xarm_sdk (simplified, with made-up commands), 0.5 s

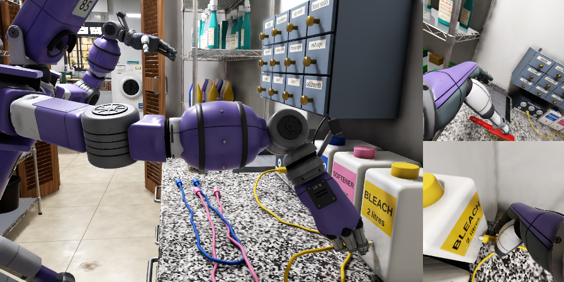R 648 -619 54, 57 9 -82, -22 -94 -25, 5, tips 15 31 124, 17 57 125, 6 45 63, -10 43 55. L 498 277 389, 27 -82 -51, -95 -30 -2, 96, tips 15 12 123, 21 -106 124, 4 -106 125, -13 -107 122. Base. Camera 241 -1026 338, 33 92 -21, 94 -33 2
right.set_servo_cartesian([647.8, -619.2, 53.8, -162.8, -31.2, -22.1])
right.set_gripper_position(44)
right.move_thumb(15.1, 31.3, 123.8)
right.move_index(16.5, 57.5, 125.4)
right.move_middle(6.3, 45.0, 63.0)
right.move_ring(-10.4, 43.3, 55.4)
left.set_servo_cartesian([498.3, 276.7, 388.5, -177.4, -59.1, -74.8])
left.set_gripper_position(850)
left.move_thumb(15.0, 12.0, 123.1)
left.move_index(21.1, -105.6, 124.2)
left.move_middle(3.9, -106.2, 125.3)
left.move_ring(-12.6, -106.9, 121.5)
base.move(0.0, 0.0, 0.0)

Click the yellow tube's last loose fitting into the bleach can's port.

right.set_servo_cartesian([648.7, -605.9, 53.7, -162.7, -31.3, -22.2])
right.set_gripper_position(0)
right.move_thumb(24.9, 58.3, 112.8)
right.move_index(20.8, 31.4, 113.4)
right.move_middle(6.3, 45.1, 63.0)
right.move_ring(-10.4, 42.8, 55.7)
left.set_servo_cartesian([499.1, 276.5, 388.2, -177.5, -59.1, -74.7])
base.move(1.5, -12.0, 0.0)
